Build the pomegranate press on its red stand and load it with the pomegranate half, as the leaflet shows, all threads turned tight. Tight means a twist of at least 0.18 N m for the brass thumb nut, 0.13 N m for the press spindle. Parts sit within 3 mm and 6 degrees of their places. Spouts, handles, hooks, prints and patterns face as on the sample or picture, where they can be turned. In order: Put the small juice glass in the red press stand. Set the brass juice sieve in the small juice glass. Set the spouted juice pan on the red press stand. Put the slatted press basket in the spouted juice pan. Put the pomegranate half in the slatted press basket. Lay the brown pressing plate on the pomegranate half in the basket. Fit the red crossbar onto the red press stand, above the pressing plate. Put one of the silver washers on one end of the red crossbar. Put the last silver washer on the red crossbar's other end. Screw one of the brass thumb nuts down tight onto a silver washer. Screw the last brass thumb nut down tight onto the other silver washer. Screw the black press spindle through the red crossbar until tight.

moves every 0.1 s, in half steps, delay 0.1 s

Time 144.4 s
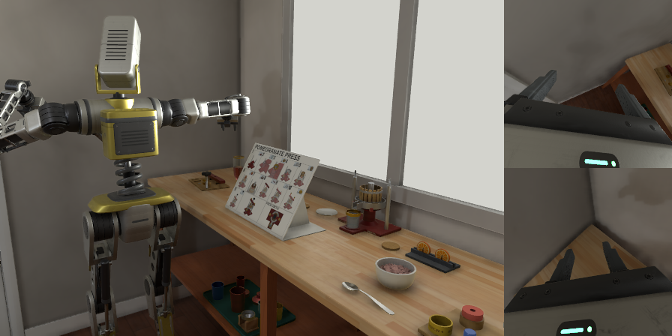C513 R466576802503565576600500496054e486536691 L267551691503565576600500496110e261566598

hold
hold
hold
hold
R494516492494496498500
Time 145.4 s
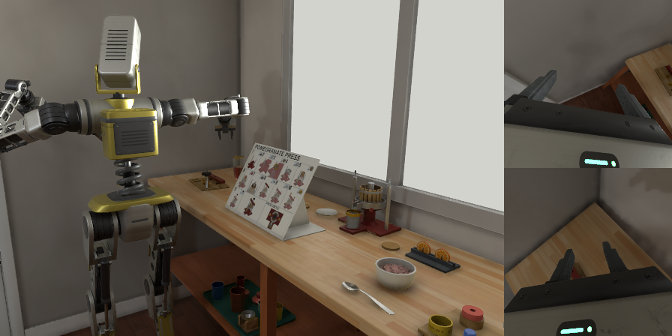C513 R461589795498578562600495508054e485537693 L267550691502564576600500497110e260566598

R472578458466480492500
R474578458466480492500
R474578458464482494500
R472578458464482492500
R475578456466480492500
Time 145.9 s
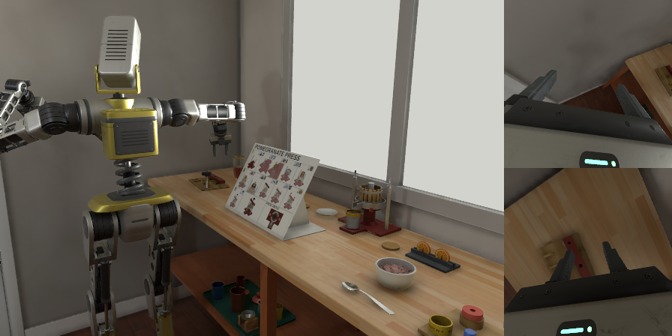C513 R454611784496594533596495528054e480544698 L267550691502564576600500497110e260566598

R477576457466480492500
R478570461468482492500
R478560467474484494500
R485544475480488495500
R491528483486494497500
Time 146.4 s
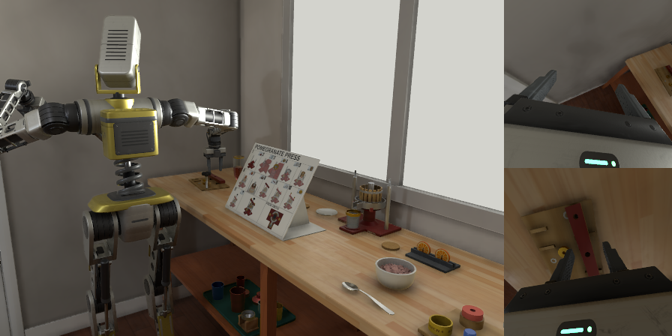C513 R448630773499600504589499545054e472554705 L267550691502564576600500497110e260566598

R494512492494498498500
R498504498
R500500500500500500500
hold
hold
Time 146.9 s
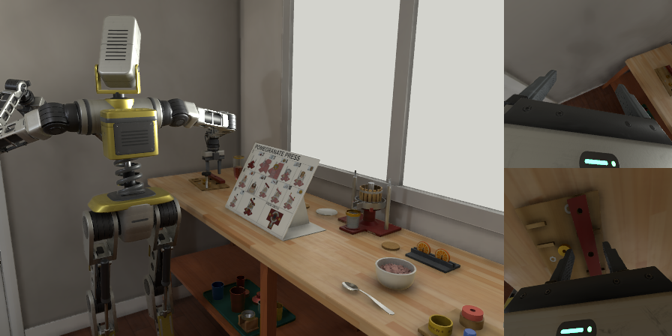C513 R447633772500600500588500547054e470556707 L267550691502564576600500497110e260566598

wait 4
R502500500
hold
hold
hold
R500510504
R500522508500498500500
R500528506
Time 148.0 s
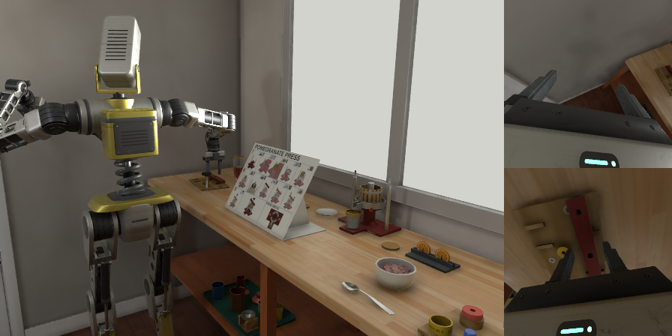C513 R447634772500600500588500547054e469557707 L267550691502564577600500497110e260566598

R500526502
R500516498
R500506498
hold
R500498500500500500464
R500500500
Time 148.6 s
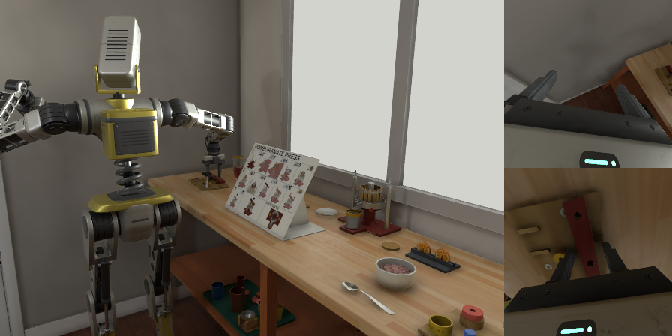C513 R447639773500600500588500548054e467559708 L267550691502564576600500497110e260566598

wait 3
R500500500
hold
hold
R500482502
R502460502500498500500
